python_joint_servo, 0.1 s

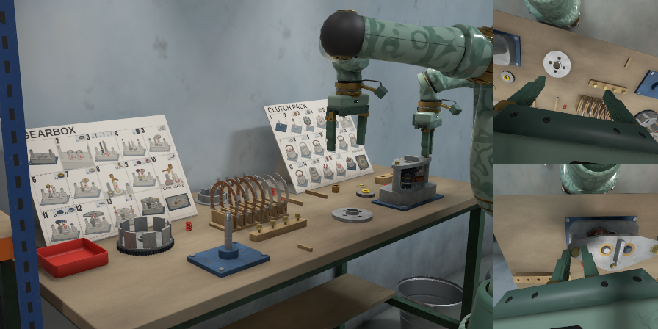R joints 82 38 -91 119 109 -105 104, 379 -127 143, -1 1 -100, -20 98 1, 22. L joints 115 63 -114 127 120 -95 90, 379 274 218, 1 0 -100, 0 100 0, 110. Torso joints 358. Base. Camera -457 1378 466, 72 -66 -22, -67 -74 0
right.servo_j([1.433, 0.655, -1.594, 2.083, 1.906, -1.830, 1.814])
right.gripper.move(0.022)
left.servo_j([2.003, 1.106, -1.993, 2.215, 2.101, -1.653, 1.573])
left.gripper.move(0.110)
torso.move(0.358)
base.move(0.000, 0.000, 0.000)

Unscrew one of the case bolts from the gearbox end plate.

right.servo_j([1.463, 0.655, -1.630, 2.081, 1.901, -1.790, 2.313])
left.servo_j([2.001, 1.105, -1.994, 2.215, 2.098, -1.650, 1.573])
torso.move(0.359)
